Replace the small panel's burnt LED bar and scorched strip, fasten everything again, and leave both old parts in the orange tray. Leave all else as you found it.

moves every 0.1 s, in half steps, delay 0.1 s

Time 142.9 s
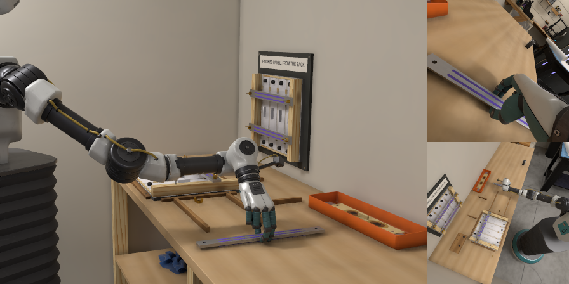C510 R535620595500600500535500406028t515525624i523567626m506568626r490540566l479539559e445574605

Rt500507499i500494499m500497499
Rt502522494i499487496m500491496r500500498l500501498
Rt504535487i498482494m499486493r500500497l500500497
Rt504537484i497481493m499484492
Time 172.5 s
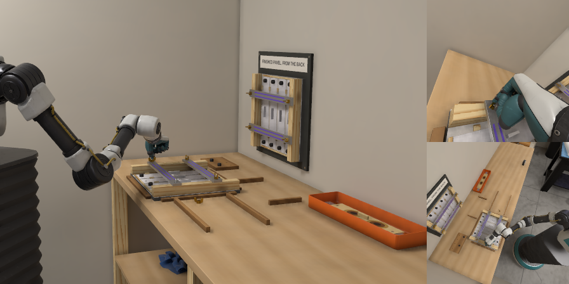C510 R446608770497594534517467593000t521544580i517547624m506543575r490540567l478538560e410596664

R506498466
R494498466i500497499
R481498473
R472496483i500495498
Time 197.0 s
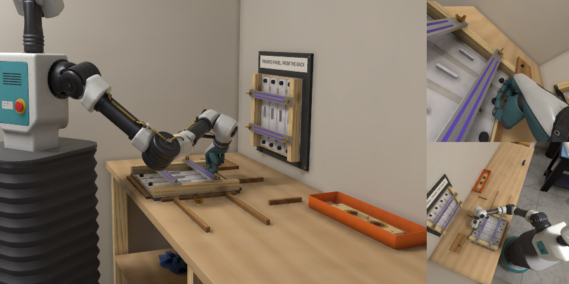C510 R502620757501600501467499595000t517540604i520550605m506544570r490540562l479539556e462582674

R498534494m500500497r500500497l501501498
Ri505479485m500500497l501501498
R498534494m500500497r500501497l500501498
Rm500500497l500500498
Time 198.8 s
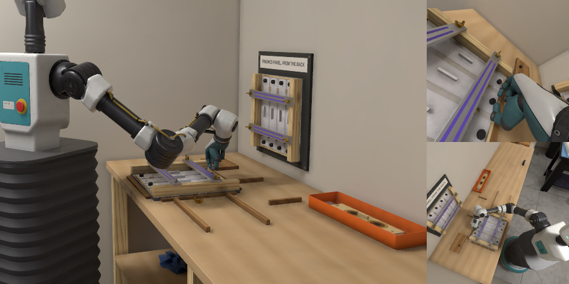C510 R502616756500600499467501595007t517531607i518563608m507543572r490541564l478539558e464580672

Rm500500502r500499501l501500501
R496496501
hold
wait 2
R498492511502500499500t500496500i499504500
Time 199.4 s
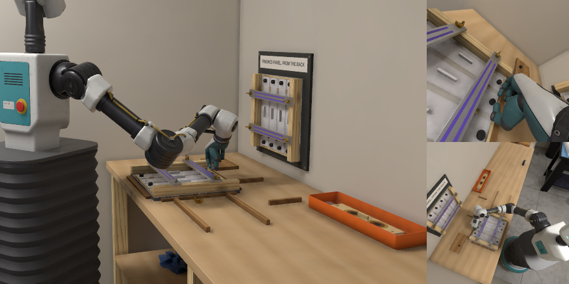C510 R502616756500600499467501595007t517531607i518563608m506543574r490540566l479539559e464580673

R498486524503500497500
R498482552503498490500
R497482576503498486500
R496486598504498483500
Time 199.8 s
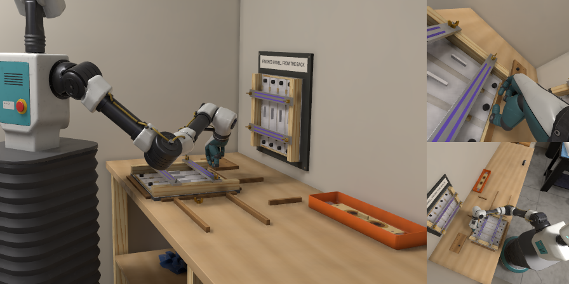C510 R502614763504600501467500594012t517527607i517567608m506543574r490540566l479539559e463582678

R496490604506500483500
R497494606506500483500
R496494604506498481500
R498496603507498480500
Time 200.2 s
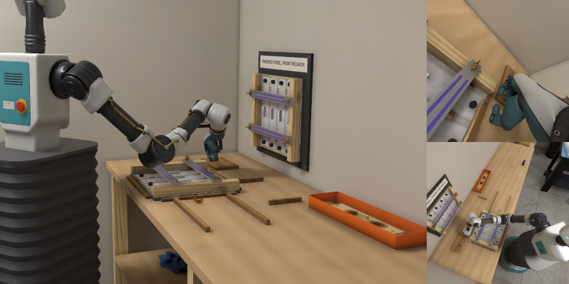C510 R502613784515599505466500594013t517527607i517567608m506543574r490540566l479539559e455588702

R497498606507498480500
R498504601508500482500
R497506599506500483500
R498510586506500483500
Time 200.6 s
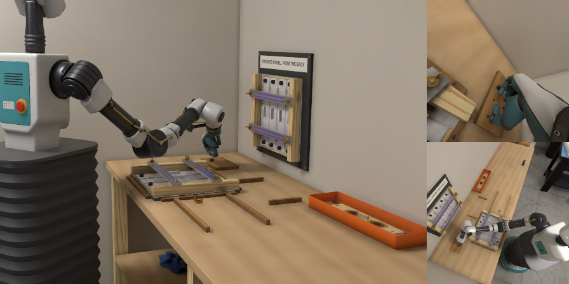C510 R503614805526596510465500594013t517527607i517567608m506543575r490540566l479539559e447585722

R497510572505498485500
R498514546505498490500
R498510524
R498508507
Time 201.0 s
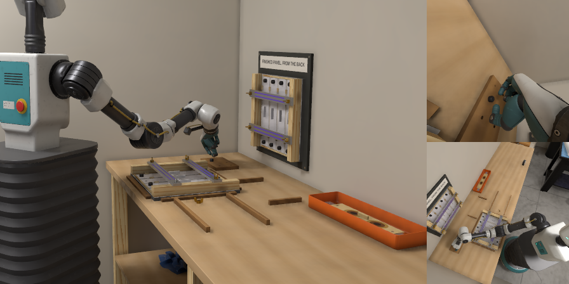C510 R503616818534593513464500593013t517527607i517567608m506543575r490540566l479539559e443580734

R499500503
hold
hold
hold
R497506499501502497500
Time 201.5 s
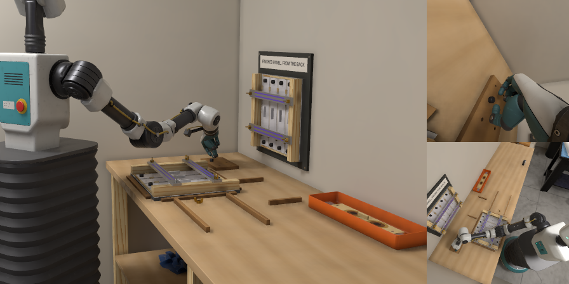C510 R503617819534593513464500593013t517527607i517567608m506543575r490540566l479539559e442579735

R498514501t500505500i501494500
R498520501
R498514501i501494500
R497508499i500494500
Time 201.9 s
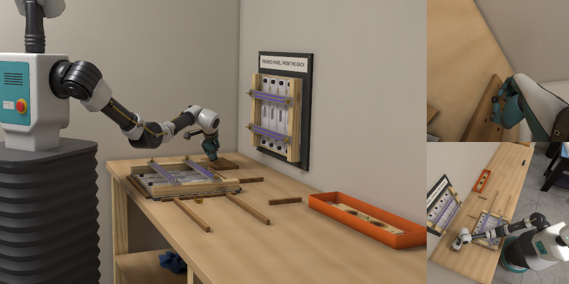C510 R503620819535593513465500594007t517531607i518563608m506543574r490540566l479539559e442580734

Rt500499500i500494500
Rt500497500i500499499
Rt501501499i501498498m500500499l500500499
Rt501505498i501496497m500500497r500500497l500500497
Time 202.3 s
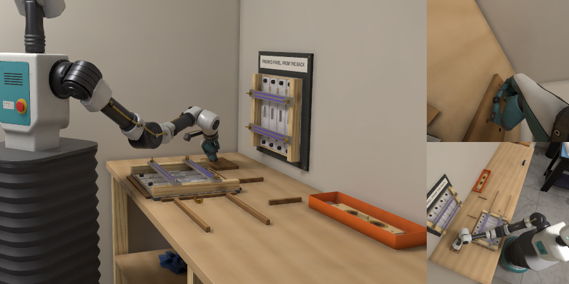C510 R503621819535593514465500594006t517530607i518559608m507543574r490540566l479539559e442580734

Rt501506497i501494496
Ri501494497m500500497r500500497
Rt500506498i501492497m500500497r500500497l501501498
Rt500505498m500500497l501501498
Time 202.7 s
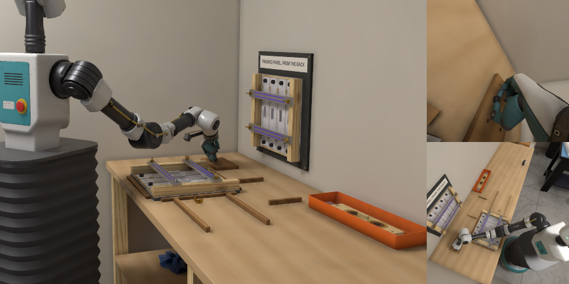C510 R503622819535593514465500594003t518533606i518558607m507544571r490540563l479539557e442580734

Rm500500497r500500497l501501498
R497496499m500500497r500501497l500500498
R497482499
R495466498m500500497r500501497l500500498
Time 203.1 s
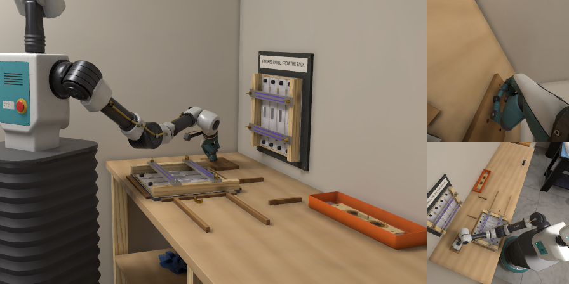C510 R503621819535593514465500594003t518533606i518558608m507544568r490540560l479540554e442580734

R486454490500496500500
R471450479500492500500
R450446463500486500500m500501498r500501499l500501499
R431440453500480500500
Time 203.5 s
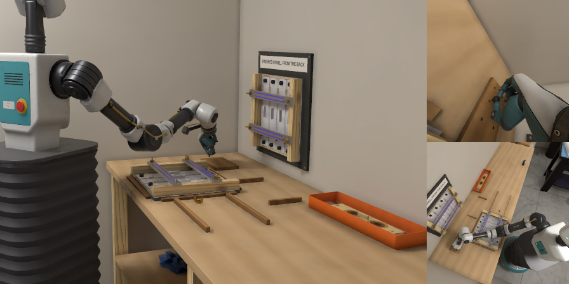C510 R501614817535593514463500593003t518533606i518558608m507544565r490541557l479540552e442582733

R428442450500478500500
R434448454498480501500r499502499l500501499
R453464466498486501500
R469476480498490501500
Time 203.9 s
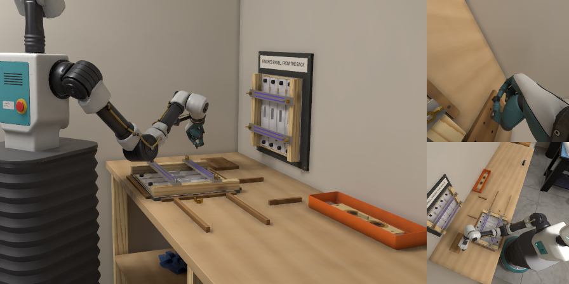C510 R486603807533592519450500586003t518533606i518558608m507545563r490543556l478542551e439589725

R486490490
hold
hold
R497496499
hold
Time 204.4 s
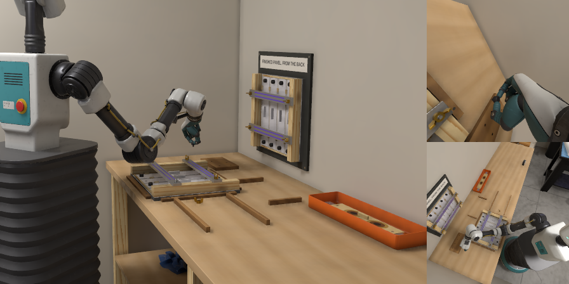C510 R484601806532593520447500585003t518533606i518558608m507545563r490543556l478542551e438591724

hold
B499500499
B495504493
B486512481
B476521467
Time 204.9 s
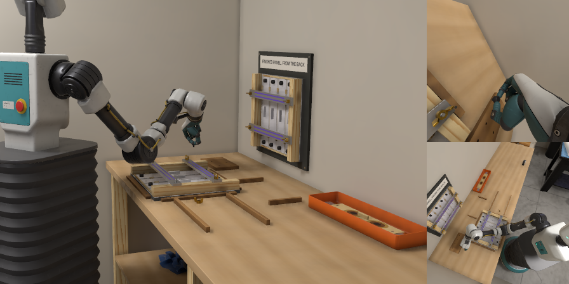C510 R485602804532593519448500585003t518533606i518558608m507545563r490543556l478542551e438591723

B468529455
B462534447
B457539440
B456540439
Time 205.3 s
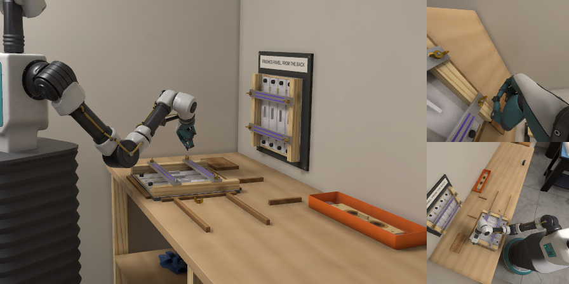C510 R480601784534593516458500591003t518533606i518558608m507545563r490543556l478542551e424591708

B457539440
B462535445
B468529454
B475522464
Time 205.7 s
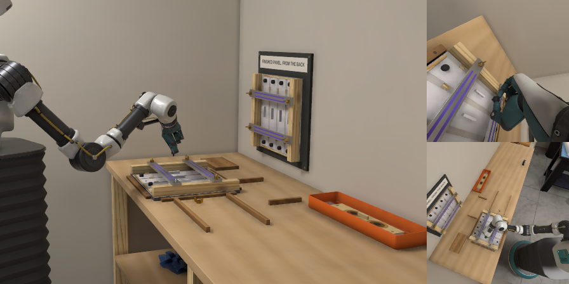C510 R468601755537593510474500597003t518533606i518558608m507545563r490543556l478542551e401590690

B485513478
hold
Ri502491495
hold
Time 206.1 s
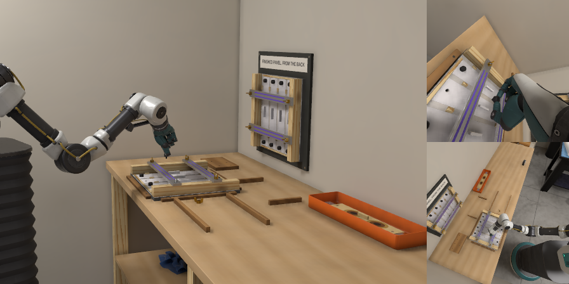C510 R463601743537593507481500598003t518533606i518558608m507545563r490543556l478542551e392590683

hold
hold
hold
hold
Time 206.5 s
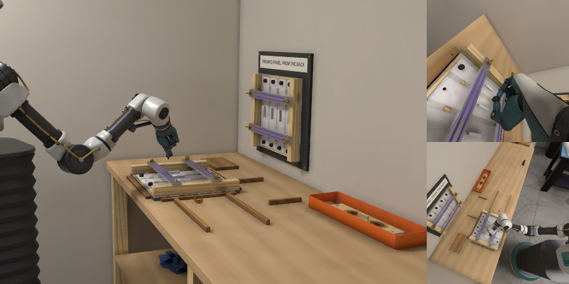C510 R464601744537593507481500598003t518533606i519558608m507545563r490543556l478542551e392591684

hold
hold
hold
hold
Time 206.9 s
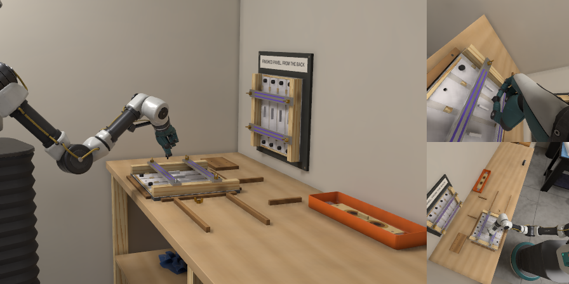C510 R464601744537593507481500598003t518533606i519558608m507545563r490543556l478542551e392590684

R483502494500498500500
R465512486500496500500
R438530472500494500500
R419544462500490500500t499504498
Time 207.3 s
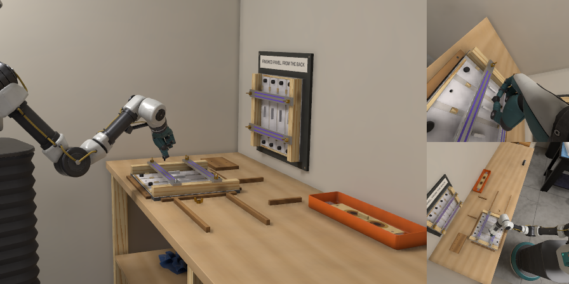C510 R460603742537593508479500598003t518533606i519558608m507545563r490543556l478542551e390592682

R419554462500490500500
R435556469500492500500
R461548483
R483536494
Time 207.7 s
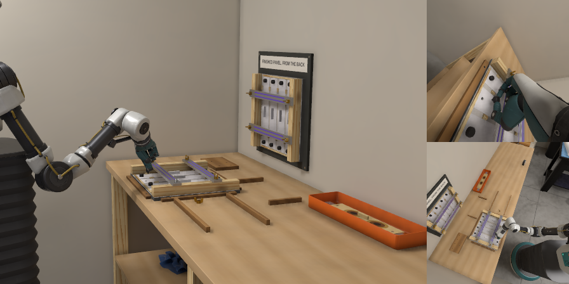C510 R447613735537593510474500597003t517533606i519558608m507545563r490543556l478542551e379602671

R494518500
hold
hold
hold
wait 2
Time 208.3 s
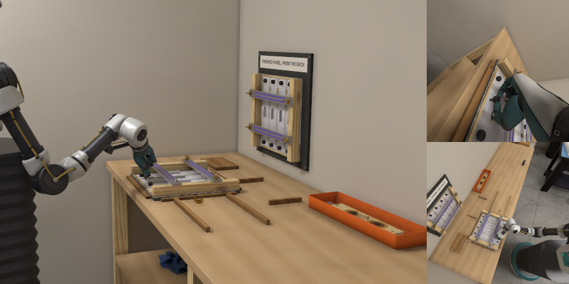C510 R445618735536593510474500596003t517533606i519558608m507545563r490543556l478542551e375604669

hold
R497502499500498500500
R497506499
R497510499
R498508501
R496506500
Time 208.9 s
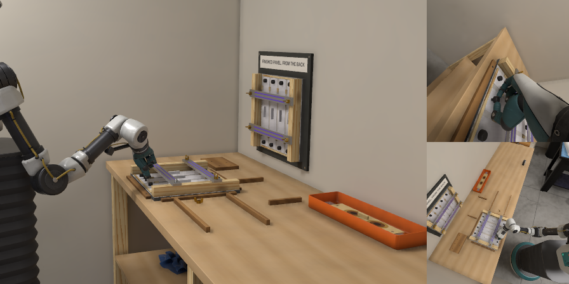C510 R445619734536593510473500596003t517533606i519558608m507545563r490543556l478542551e375604668

hold
hold
hold
Rt501502499i501495498
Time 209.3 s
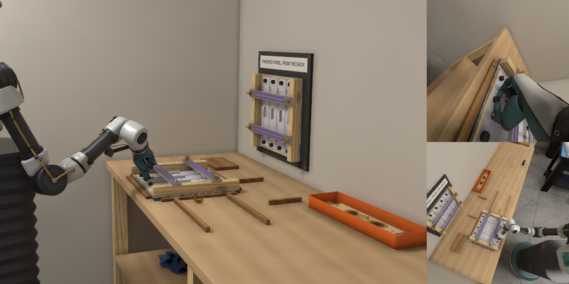C510 R444621734536593510473500596003t517533606i519558608m507545563r490543556l478542551e375604668

Rt501500500i500499500
Rt500498500i500502500
R498496501t500495501i500504500
Ri500503499
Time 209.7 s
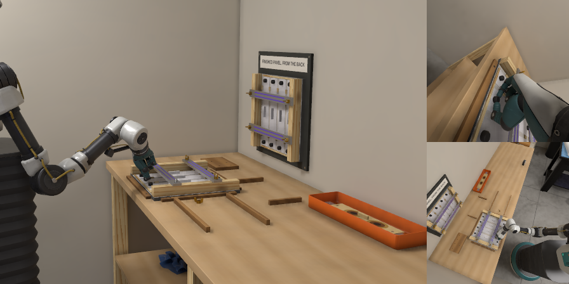C510 R445621734536593510473500596005t517532607i519560609m507545563r490543556l478542551e375604668

Rt500498499
Rt500501499i499502499m500499504r500498504l500498503
Rm500500506l500499503
R498494501m500500506r500498507l500499503
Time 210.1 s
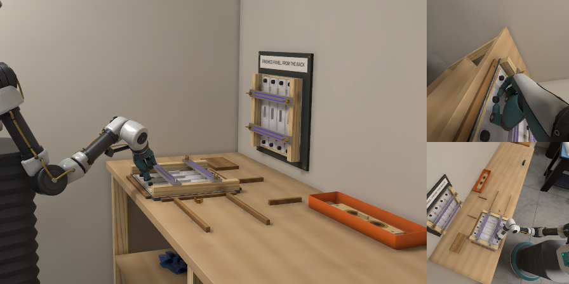C510 R445621734536593510473500596010t517529607i518563608m507544564r490543556l478542551e375604668

R496488501m500500506r500500504l501498504
R496484500t500505500i500495500m500499506r500499506l501498506
R496482500
R498486501i501495500
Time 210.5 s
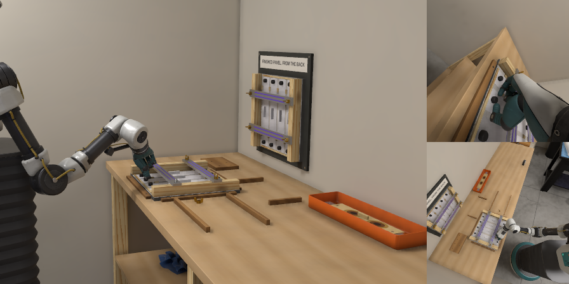C510 R444619734536593510473500596008t517530607i518563608m507544572r490541563l478539557e375604668

Ri501495500
R498496501t501501500i501495500
Rt500497500i500495500
Ri500495500
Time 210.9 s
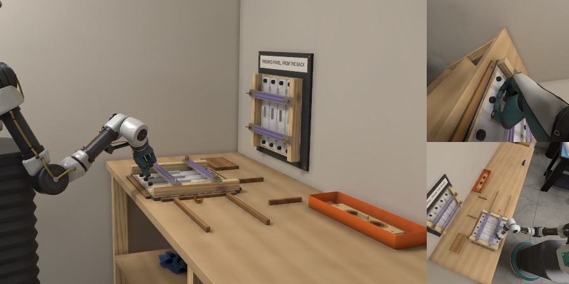C510 R444618734536593510473500596000t517535607i519556608m507543574r490540566l478539560e376604669

Rt500502499i500498499
Rt501512494i502491494m500500498r500501498l501501498
Rt500505500i500498500m499500500r501500500l501500500
Rt500503501
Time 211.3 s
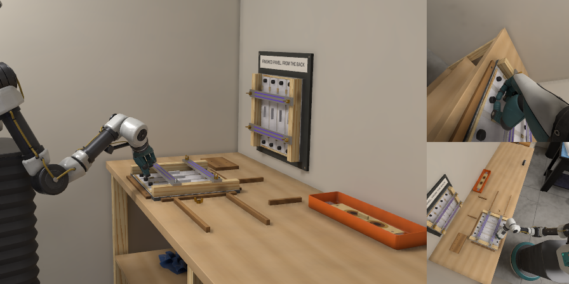C510 R444618734536593510473500596000t518537605i519551606m507543574r490540566l479539559e376604669

R498500501t500502502r500500501
R498516501t500504500
R498532501t500505500
R496536500t500502499i500498499m500500498r500500498l500500499
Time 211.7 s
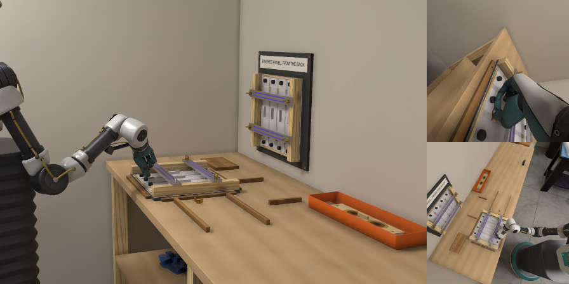C510 R445619735536593510473500596000t517539607i519551607m506543574r490540566l479539559e375604669

R495536498t502510494i502490494m500500497r500500497l500500498
R497536497t504519487i504482488l500500497
Rt505524483i505478484m500500497r500500497
R494538496m500500497r500500497l501501497
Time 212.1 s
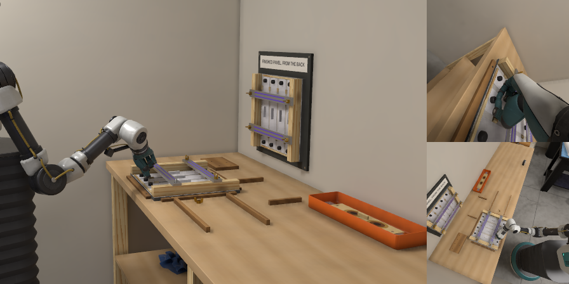C510 R445620735537592512473499596000t517540604i520551605m506543572r490540564l479539558e375604668

Rm500500497r500500497
R496540495m500500497r500500497l501501498
Rm500500497r500500497l500500498
Rm500500497l500500498
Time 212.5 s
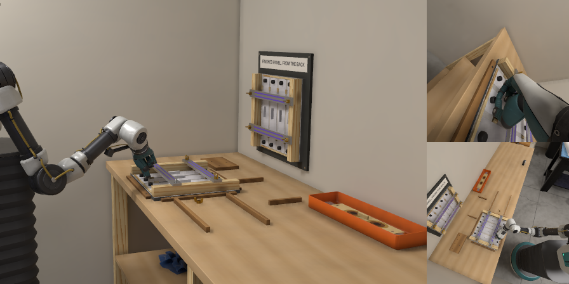C510 R445619735537592512473498596000t517540604i520551605m506543568r490540560l479540554e375604668

Rm500500497r500501498l500500498
Rt504522486i505480486m500500497r500501498l500501498
R501502502498500501500t504519488i504483488m500500499l500500499
R497502497496500501500t502508495i502494496m500500502r500499502l500500502
R497496497496500501500t500494501i499508500m500500507r500499504l500499505
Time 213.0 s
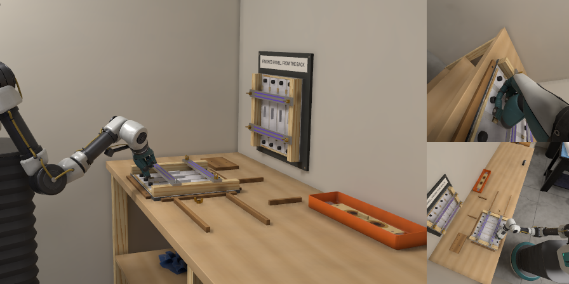C510 R445619735537592512473498596000t517541605i519551606m506543564r490541557l479540551e376604668

R494480496t500489501i498514502r500499508
R493470498t500489502
R496476500m500500502r499501504l500500502
Rt500498500m500500502r500500502
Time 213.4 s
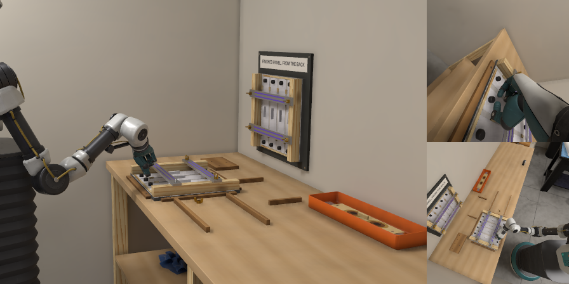C510 R445618734536593510473500596003t517534605i518560607m506543570r491540563l478539556e376603668

Rm500500502r500500501l500500502
Rt500501500i500499500m500500502
R499496498t500496501i500503500m500500502
R505490492500504500500l501500501
R516482479499508503500t500497500
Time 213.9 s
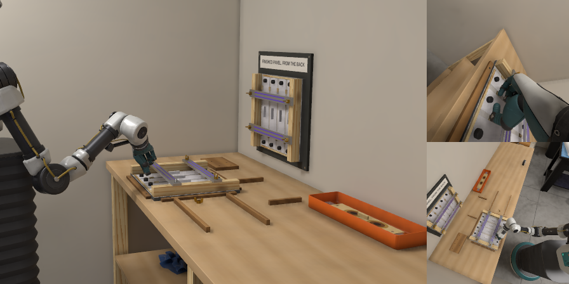C510 R444616734536593510473500596008t517530606i518564608m506543573r490540566l478539558e377603668

R535474457498514507500
R551470438499522513500
R564470425497526516500
R568470421497528516500
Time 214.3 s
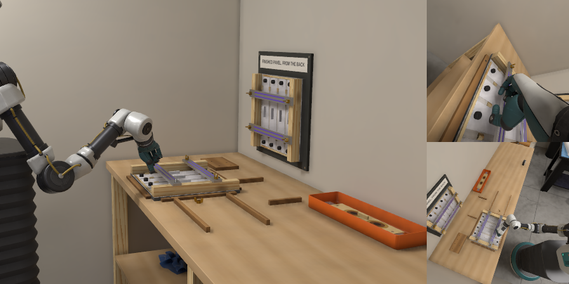C510 R451612727532594506482500598014t517527606i517567608m506543574r490540566l479539559e384600660

R568472419499528515500
R566476420499530515500
R568482419501530515500
R570488418501530515500
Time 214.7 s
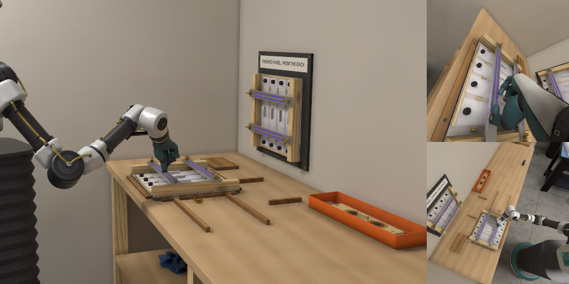C510 R465607710522598500501500600014t517527606i517567608m506543574r490540566l479539559e395589646

R568498419501528515500
R567510417504528516500
R566524420504528516500
R563536423503528514500
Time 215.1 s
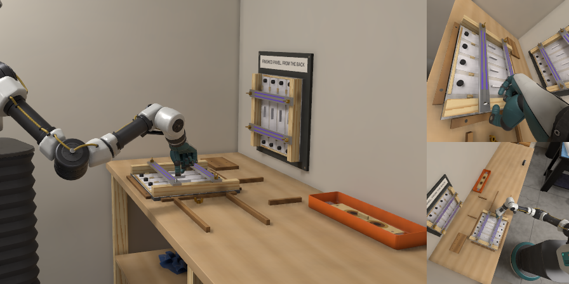C510 R479607694511599498521500598014t517527606i517567608m506543574r490540566l479539559e402580637

R553542435504524509500
R540544448503518507500
R525536465501512504500
R514524482501506502500
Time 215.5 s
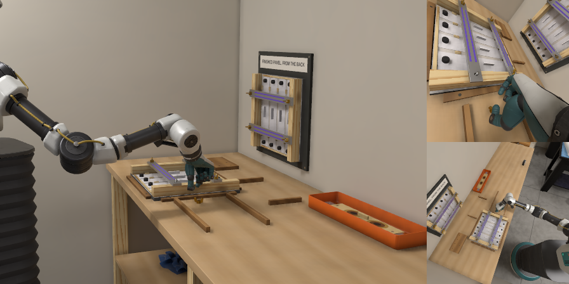C510 R490616680501600500537500593014t517527606i517567608m506543574r490540566l479539559e406576638

R503512492
hold
hold
hold
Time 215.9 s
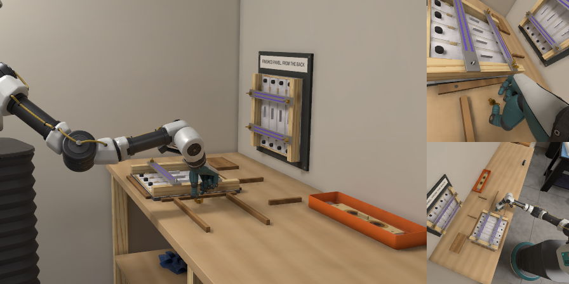C510 R492620678500600500540500592014t517527606i517567608m506543574r490540566l479539559e407575640

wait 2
R497508499500502500500
R497522499t500505500i500495500
R497528499
R497524499i500495500
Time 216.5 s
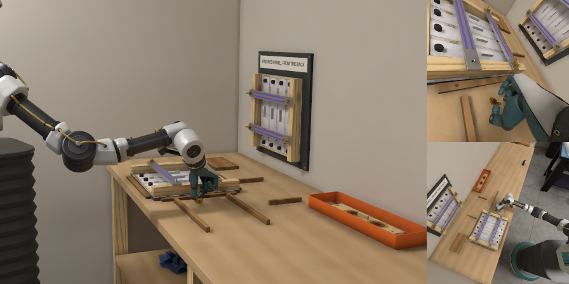C510 R492622677500600500541500591012t517527606i517566608m506543574r490540566l479539559e406576640

R497512499i501494500
Rt500501500i501494500
R496498500498500501500t500502500i501495500
Rt500503500
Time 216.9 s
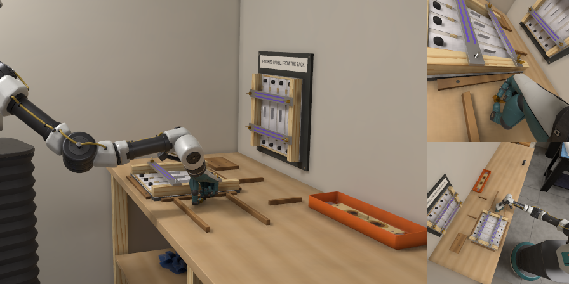C510 R493626677500600500541500591004t517532606i518559608m506543574r490540566l479539559e406576641

Rt500500499i500498499
Rt501502498i501496498m500500498r500501498l500500499
Rt501505497i501494497m500500497r500500497l500500497
Rt501504498i501496498m500500497
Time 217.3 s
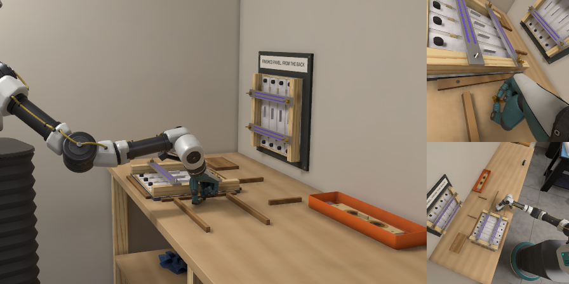C510 R493626677500600500541500591003t517532606i519557608m506543573r490540566l479539559e406576642

Rt500502499i500497499m500500497r500500497l501500497
R496490501t500503499i500495499m500500497r500500497
R496478501t500504498i501495498m500500497r500500497l500500498
R491462505500498500500t500503499i501495498m500500497r500500497l500500498
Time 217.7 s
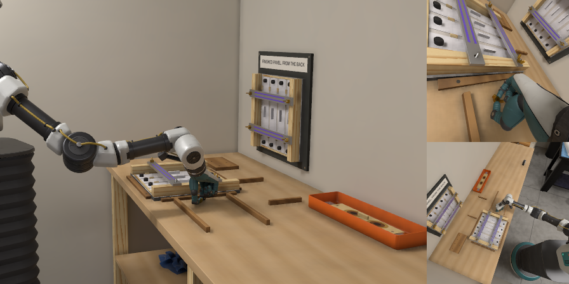C510 R492626677500600500541500591001t518534606i518557608m506543569r490540562l479540555e406576642

R483450513500494500500t500501499i501497498m500500497
R467442525500488500500i500497498m500501498r499501499l500501499
R452436542502482499500r499502500
R440442550500478500500m500501501
